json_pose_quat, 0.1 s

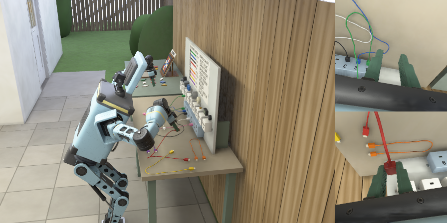R 469 -252 204, 50 8 -86, -17 98 0, 19. L 404 479 255, 20 0 -98, 0 100 0, 30. Base. Camera 134 -2100 1160, 14 90 -41, 99 -15 0
{"right": {"position": [0.469, -0.252, 0.204], "rotation": [0.260, -0.085, 0.962, 0.021], "gripper": 0.019}, "left": {"position": [0.404, 0.479, 0.255], "rotation": [0.101, -0.001, 0.995, 0.002], "gripper": 0.030}, "base": [0.000, 0.000, 0.000]}

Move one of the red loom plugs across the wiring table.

{"right": {"position": [0.456, -0.200, 0.206], "rotation": [0.259, -0.155, 0.952, 0.045], "gripper": 0.000}, "left": {"position": [0.404, 0.480, 0.255]}}
